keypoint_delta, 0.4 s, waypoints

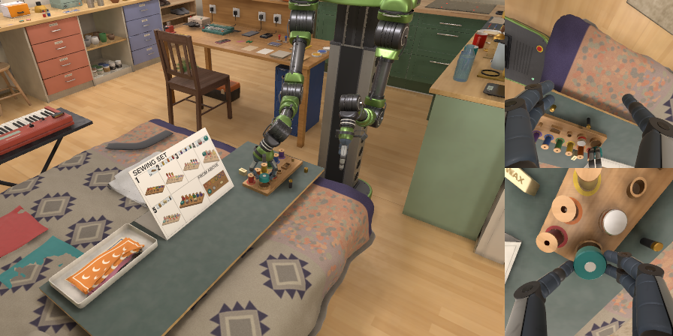R 42 965 1353, 3 100 0, 100 -3 6, 41, tips 0 -29 145, 12 29 147, -12 29 146. L 373 865 1332, -1 100 -1, -25 -1 -97, 100, tips 0 59 146, 12 -58 146, -12 -58 146. Base. Camera 1042, -1 56 83, 100 1 0

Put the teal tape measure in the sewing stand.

R500502499515500499485500497t500507499i500493499m500495499 L500499499498501496500501505t500500500i500500501m500500501 B500500500
